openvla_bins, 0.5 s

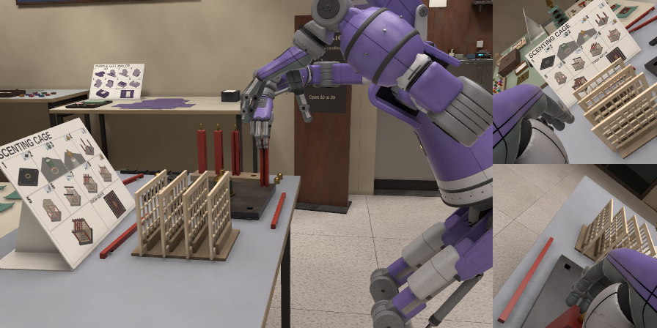R 56 -64 1513, 2 97 26, -26 25 -93, 37, tips 15 20 125, 24 73 125, 6 73 125, -10 40 66. L 62 -95 979, 2 97 25, 98 3 -21, 96, tips 15 12 123, 21 -106 124, 4 -106 125, -13 -107 122. Base. Camera 481, -2 -97 -25

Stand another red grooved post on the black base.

117 79 131 128 128 128 99 128 128 128 128 128 128 128 128 128 128 128 128 128 128 128 128 128 128 255 128 128 128 128 128 128 128 128 128 128 128 128 128 128 128
